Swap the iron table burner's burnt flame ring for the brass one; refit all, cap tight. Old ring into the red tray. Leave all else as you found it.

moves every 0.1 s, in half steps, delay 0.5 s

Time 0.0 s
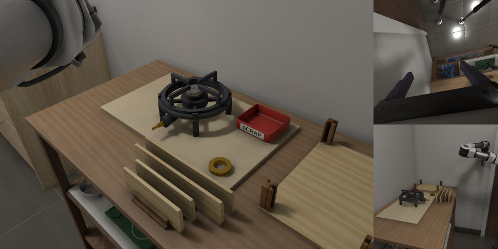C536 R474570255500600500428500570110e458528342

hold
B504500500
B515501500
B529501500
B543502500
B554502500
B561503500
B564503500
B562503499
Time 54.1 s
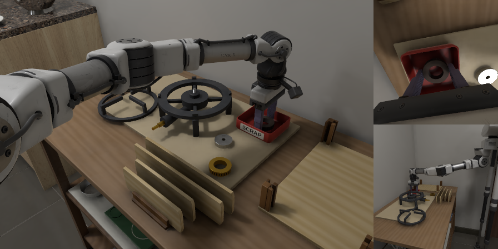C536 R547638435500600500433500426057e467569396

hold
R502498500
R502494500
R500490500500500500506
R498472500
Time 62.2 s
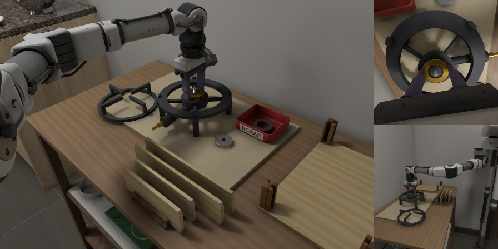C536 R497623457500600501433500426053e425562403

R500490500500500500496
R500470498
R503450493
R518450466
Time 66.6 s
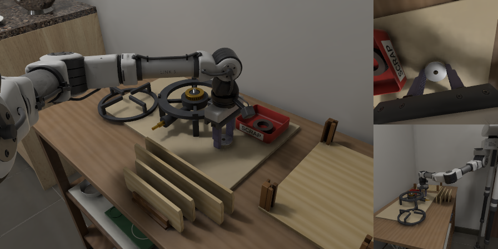C536 R516640421500600500433500426046e429574401

R497418507500482500500e497462507
R491434518500472500500e497470505
R484450533500466500500e494478503
R476470547500464500500e486484501
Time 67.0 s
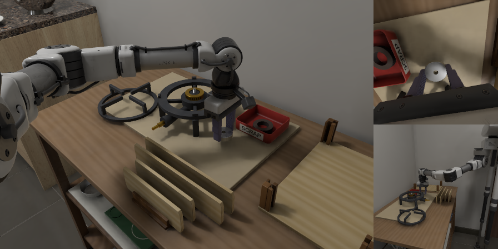C536 R516629421500600500433500426046e428568402

R471486554500464500500
R469496556500464500500
R470500558500464500500
R468500559502464500500
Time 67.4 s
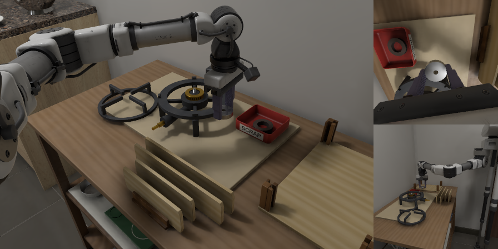C536 R515614423500600500446500416046e427561403

R468498559502464500500e494492501
R470498558500464500500e496488501
R470498558500464502500
R471502554500466502500
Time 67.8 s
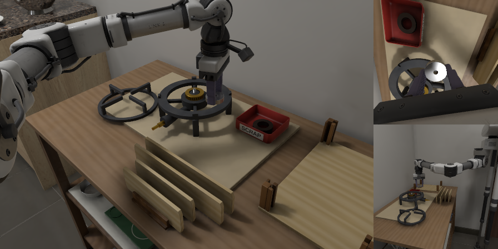C536 R509611434500600500469500405046e425560403

R473506552500468500500
R478514538500472500500
R486518525502480500500
R494512511502490500500
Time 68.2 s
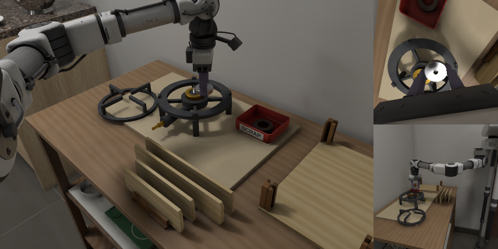C536 R502611447500600500495500400046e424559403

hold
hold
R500498500500500500500
R500500500
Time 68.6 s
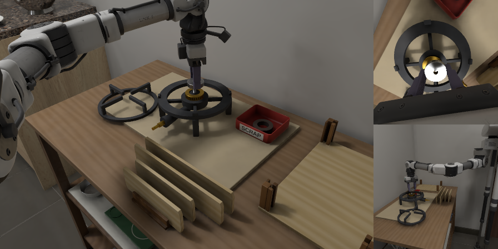C536 R497613456500600499517499401046e425561403

R500508500
R502516498
R500516500
R500512500
R500506500
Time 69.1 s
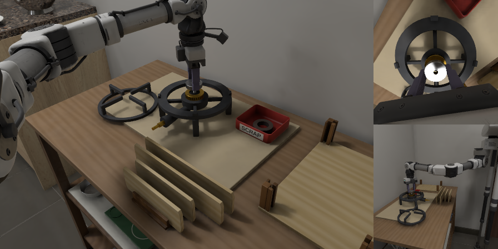C536 R497614457500600500520500402046e425561403

hold
hold
R500504500500502502500
R500504500500508502500
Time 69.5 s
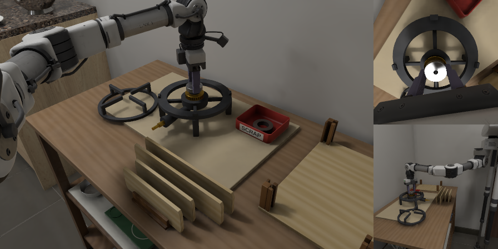C536 R497617457500600500520500402046e425563403

R500504500500526500500e498494500
R500504500500546500500
R500504500500572500500
R500504500500594500500e498492500
R500504500500606500500
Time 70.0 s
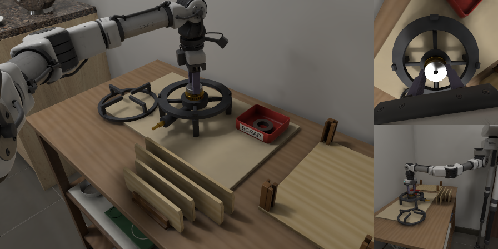C536 R497617457500600500519500402046e425563403

R500504500500610500500
R500504500500610500500e498494500
R500504500500610500500
R500504500500608500500e500492502
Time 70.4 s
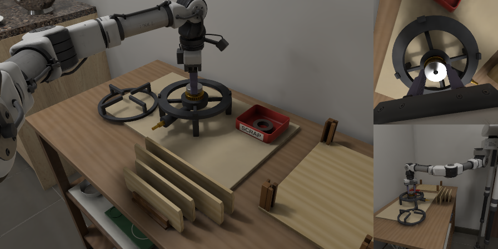C536 R497617457500600500480500402046e425561403

R500504500500608500500
R500504500498610500500
R500504500498610500500e500494500
R500504500498608500500
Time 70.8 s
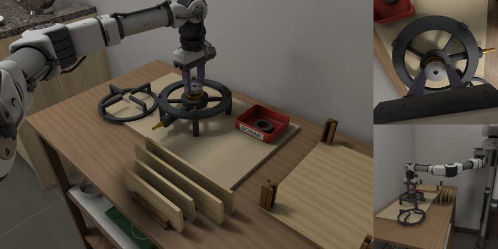C536 R497617457500600500417500444046e425560403

R500504500498608500500
R500504500498610500500e500494500
R500504500498610500500
R500504500498608500500
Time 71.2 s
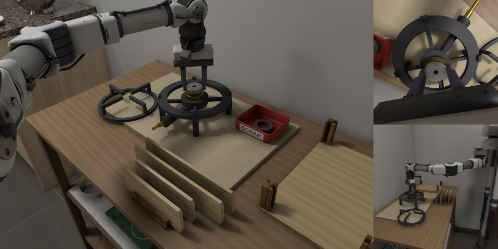C536 R497617457500600500402500519046e425559403

R500502500498608500500e504496501
R500502500498610500500
R500502500498610500500e504496501
R500502500498608502500
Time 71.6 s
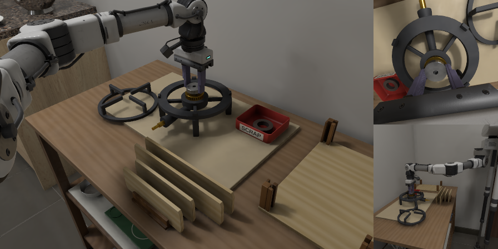C536 R497617457500600501451500587046e425557404

R500502500498608502500e502494500
R498502500498608502500
R498502500498608502500e504494501
R498502500498608502500
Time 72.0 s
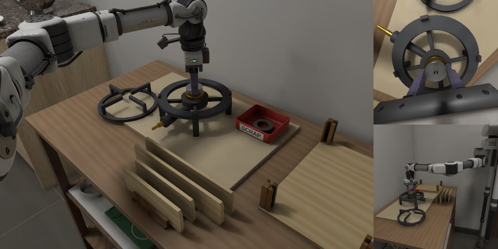C536 R497617457501600501517499598046e424557403

R500502500498608502500e506496501
R500502500498608502500
R500502500500610502500e507492503
R498502500500610502500
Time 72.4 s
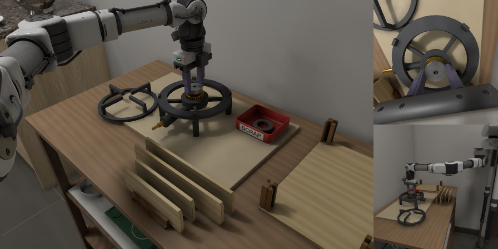C536 R497618457501600500581499558046e424556404

R498502500500602502500
R500502500500564502500
R500502500500526502500
hold
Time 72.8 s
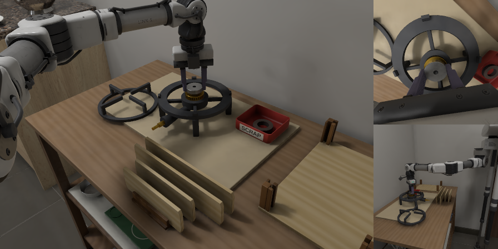C536 R497618457501600500599499485046e424556404

hold
R500500500500500500500
hold
hold
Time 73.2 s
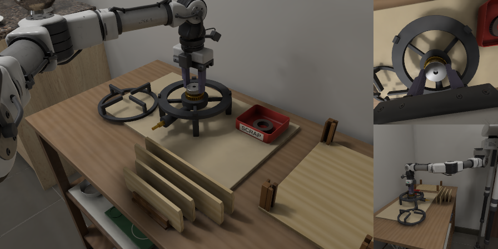C536 R497618457500600500574500433046e425556404

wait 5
R500500500500500500512
R500502500500498500500
R500502500500494502500
R500502500500482502500
R500500500500466502500
R500498500500436500500
R500498500500406500500e500502500
R498500500500390500500
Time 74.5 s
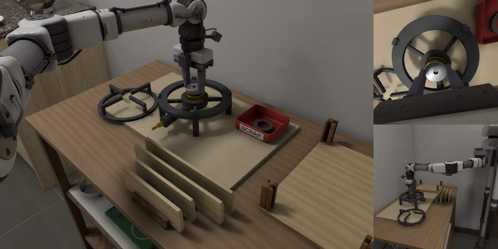C536 R497618457501600500574500433046e425556404

R500500500502388502500e500500500
R500500500500388502500
R500500500500388500500e500500500
R500502500500386500500
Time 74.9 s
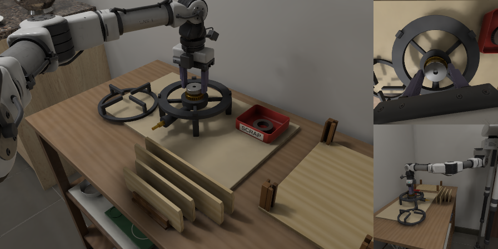C536 R497618457500600500592500462058e425557404

R500500500502386500500
R500500500500386500500e500504500
R500500500500386500500
R500500500500388502500e502500500
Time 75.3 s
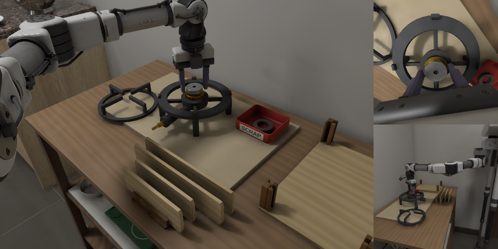C536 R497617457500600500592500540058e425557404

R500500500500388502500
R500500500500386500500e502500502
R500500500500386500500
R500500500500388500500
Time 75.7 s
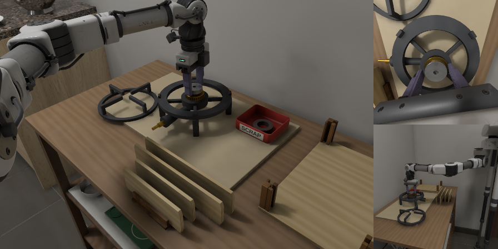C536 R497618457500600500533500594058e425558403

R500500500500388500500
R500502500500386502500e500504498
R500500500500386502500
R500498500502388500500
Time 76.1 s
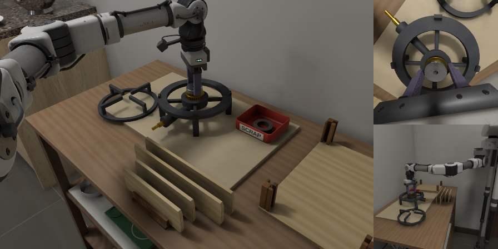C536 R497618457500600500454500589058e425559403

R500500500502388500500e498508498
R500500500500386500500
R502500500500386500500e502502500
R500502500500386500500
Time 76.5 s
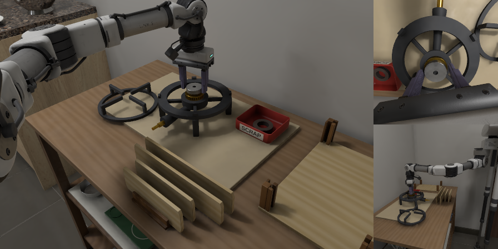C536 R497618457500600500404500528058e425561403

R498500500500388500500
R500500500500388500500e500508498
R500500500500392500460
R500500500500422500460
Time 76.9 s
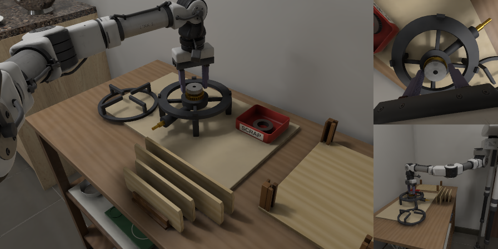C536 R497618457500600500413500450058e425562403

R500500500500458500460
hold
R500500500500504500460
R500500500500524500490
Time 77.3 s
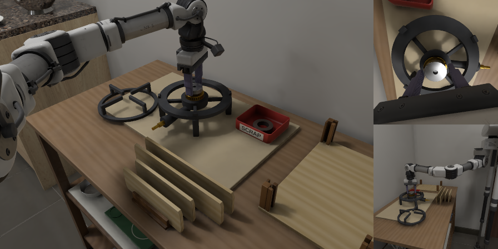C536 R497618457500600500476500403058e425564403

R500500500500546500490
R500500500500574500490e498488502
R500500500500598500500
R500500500500612500500
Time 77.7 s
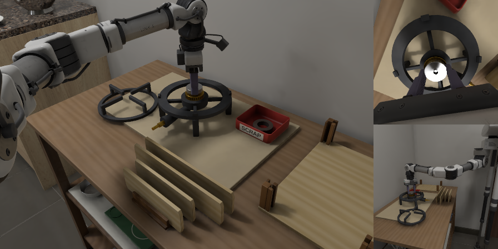C536 R497618457500600500503500400046e426565403

R500500500500614500500e500490502
R500500500500614500500
R500500500500614500500e498486502
R500500500498614500500
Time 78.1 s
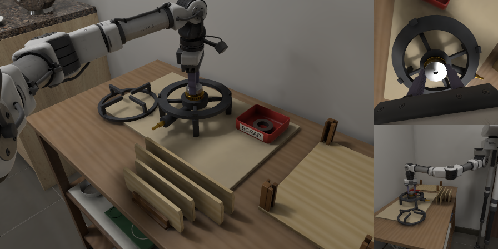C536 R497618457500600500464500407046e425564403

R500500500498614500500
R500500500498614500500e500492500
R500500500498614500500
R500500500498612500500e500490500
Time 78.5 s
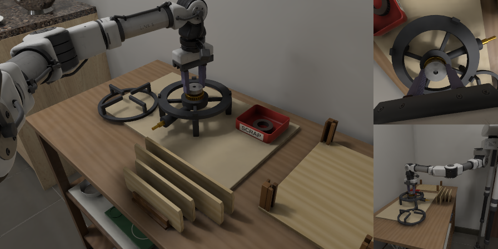C536 R497618457500600500407500462046e425562403

R500500500500612500500
R500500500500614500500e498490500
R500500500498614500500
R500500500498614500500
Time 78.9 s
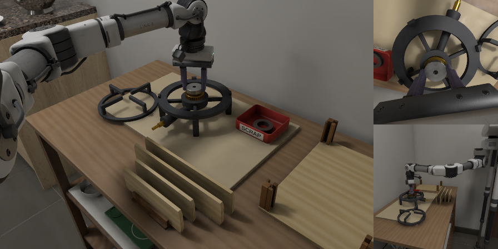C536 R497618457500600500409500542046e425560403

R500500500498614500500e498496498
R498500500498614500500
R498500500498614500500e498488500
R500500500498614500500
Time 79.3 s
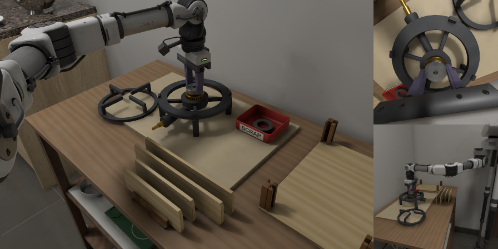C536 R497618457500600500468500595046e425559403

R500500500498614500500
R500500500498614500500e504496501
R500500500498614500500
R498500500498614500500
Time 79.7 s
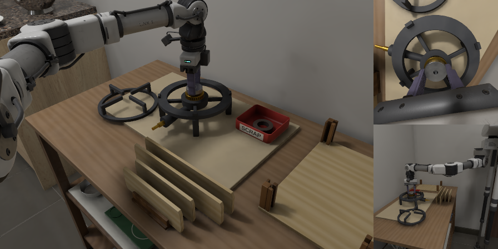C536 R497618457500600501547500588046e425558403

R500500500498614500500e507494503
R500500500498612502500
R500500500498606502500
R500500500498568502500
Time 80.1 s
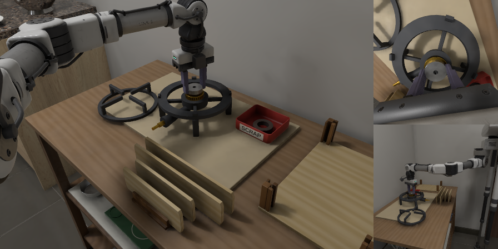C536 R497618457500600501596499526046e424557403

R500500500498528502500
hold
hold
R500500500500498502512
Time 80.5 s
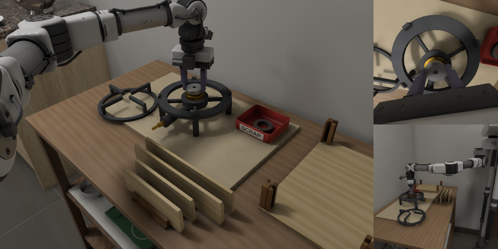C536 R497618457501600500586500449046e424557404

R500500500500494502500e500492500
R500500500500482502500e504494501
R500500500500466502500
R500500500500436500500e502496502
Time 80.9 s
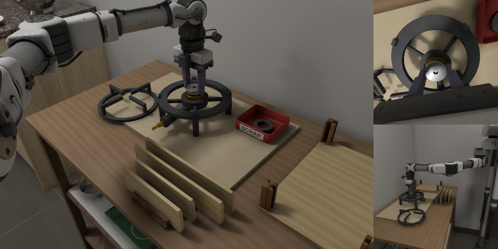C536 R497618457501600500573500432046e425557404

R498502500500406500500
R498498500500390500500
R500498500500388502500e500504498
R500500500500388502500
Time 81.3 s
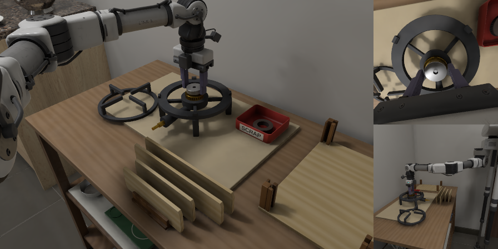C536 R497618457500600500581500442058e425556404

R500500500500386500500e500502500
R500502500500386500500
R500500500500386500500e500502500
R502500500500388500500
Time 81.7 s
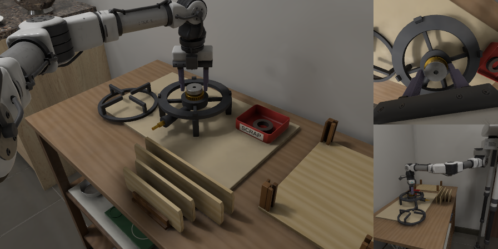C536 R497618457500600500599500510058e425557404

R500500500500388502500
R500502500500386502500e500504498
R500500500500386500500
R498498500502388500500e500500502
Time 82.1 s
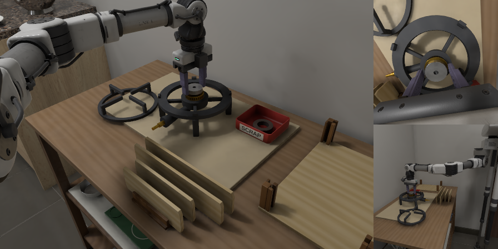C536 R497618457500600500561500579058e425558403

R500500500500388500500
R500500500500386502500
R500502500500386500500e500504500
R500500500500388500500
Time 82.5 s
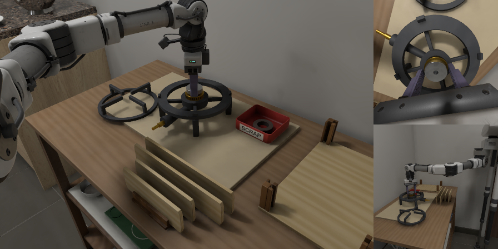C536 R497618457500600500484500599058e425559403

R500498500500388500500
R500500498500386500500e502510500
R500502500500386502500
R500500500500386502500e502502500
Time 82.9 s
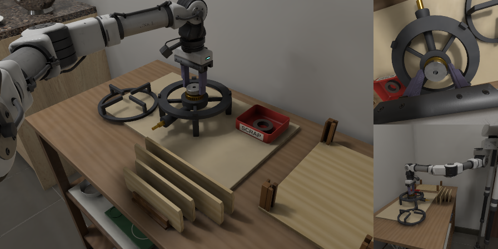C536 R497618457500600500418500557058e425560403

R502500500500388500500
R500500500502388500500
R498500500500386500500e500510498
R498500500500386500500
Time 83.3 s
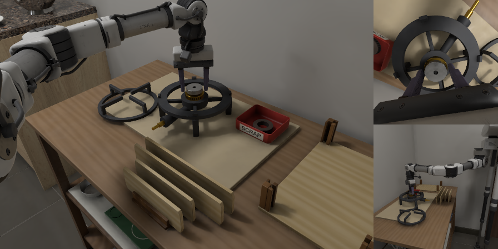C536 R497618457500600500402500479058e425562403

R500500500500392500460e502506500
R502502500500424500460
R500500500500458502460
R500500500500486502460
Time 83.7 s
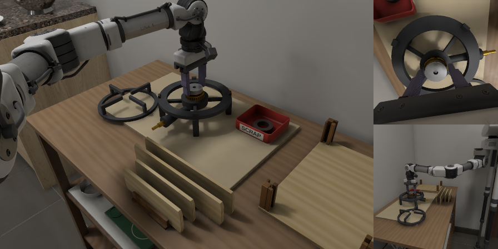C536 R497618457500600500448500415058e425564403

R500500500500504500490
R500500500500526500490
R500500500500546500490
R500500500500574500500e496490501
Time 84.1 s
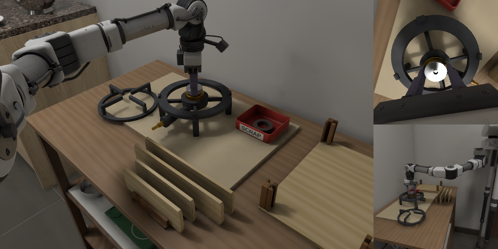C536 R497618457500600500501500400046e426565403

R500500500500598500500
R500500500500610500500e496488501
R500500500500612498500
R500500500500614498500e498492502
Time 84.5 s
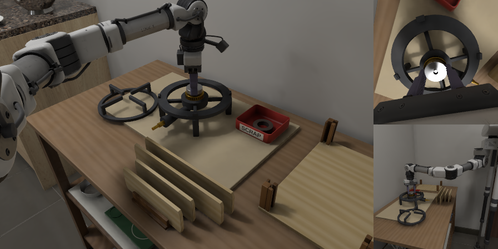C536 R497618457500600500486500401046e426565403

R500500500500614500500
R500500500500614500500e498486502
R500500500498614500500
R500500500498614500500
